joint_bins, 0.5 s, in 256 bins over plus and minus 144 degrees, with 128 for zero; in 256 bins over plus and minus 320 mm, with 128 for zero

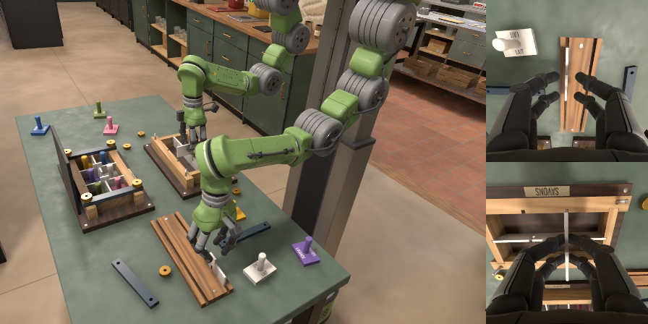R joints -5 -36 60 87 124 144 39, 382 -167 101, 0 1 -100, 0 100 1, 0, tips 19 -7 146, 18 7 146, -18 7 146, -18 -8 146. L joints 5 0 50 52 134 128 -51, 541 240 85, 0 0 -100, 100 0 0, 24, tips 18 20 147, 18 -20 147, -18 -20 147, -18 20 147. Torso joints 829. Base. Camera 839 705 697, -51 -66 -55, -82 56 9

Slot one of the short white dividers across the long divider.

128 128 127 128 128 127 129 0 128 128 128 128 128 128 128 128 128 128 128 128 128 128 128 128 128 128 128 48 128 128 128 128 128 128 128 128 128 128 128 128 128 128 128 128
